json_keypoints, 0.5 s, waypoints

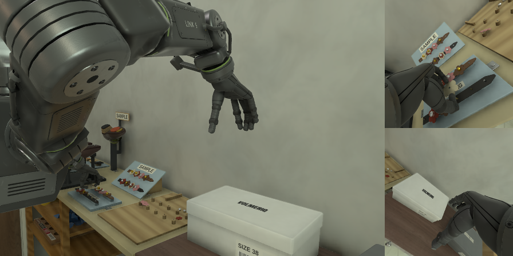R 372 -371 419, 0 0 -100, 100 0 0, 81, tips 13 -10 103, 18 89 104, 3 90 105, -11 90 102, -24 88 86. L 416 418 63, 0 -1 -100, -100 -6 0, 17, tips 14 -19 91, 14 -59 92, 5 -37 61, -8 -34 54, -17 -33 49. Base. Camera -104 -767 494, 68 72 -13, 73 -68 2
{"right": {"points": [371.8, -371.5, 539.3, 321.3, -371.3, 419.4, 421.9, -371.3, 419.2], "thumb": [12.5, -10.4, 103.3], "index": [17.7, 89.0, 104.3], "middle": [3.3, 89.6, 105.3], "ring": [-10.5, 89.9, 102.2], "little": [-23.7, 87.8, 85.8]}, "left": {"points": [415.9, 418.9, 183.2, 397.6, 417.0, 63.2, 434.1, 419.2, 63.2], "thumb": [13.9, -18.9, 90.6], "index": [13.9, -59.1, 91.8], "middle": [5.3, -37.0, 60.9], "ring": [-8.0, -34.4, 54.2], "little": [-17.4, -32.8, 49.4]}, "base": [0.0, 0.0, 0.000]}

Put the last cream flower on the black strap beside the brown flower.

{"right": {"points": [372.4, -371.9, 538.9, 321.9, -371.6, 419.0, 422.5, -371.6, 418.8]}, "left": {"points": [406.4, 437.0, 179.6, 388.5, 437.1, 59.6, 423.9, 436.9, 59.6], "thumb": [13.9, -19.6, 89.9], "index": [13.7, -57.8, 91.2], "middle": [5.3, -37.0, 61.0], "little": [-17.2, -32.8, 49.5]}, "base": [0.0, -0.1, 0.000]}
